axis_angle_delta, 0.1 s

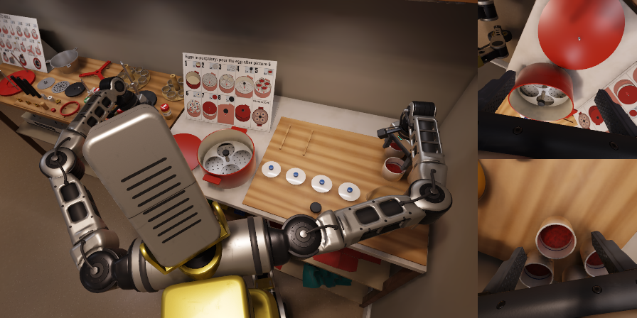R 346 -639 126, 0 1 -100, 99 17 0, 90. L 566 175 231, -6 -31 -95, 98 -18 0, 110. Base. Camera -163 -129 964, 59 2 -81, -12 -99 -12

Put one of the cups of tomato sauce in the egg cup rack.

right position: -0.4 -1.9 -0.2; rotation: -0.15 -0.01 0.99 3.7
left position: 0.0 0.0 0.0
base: 0.0 0.0 0.0
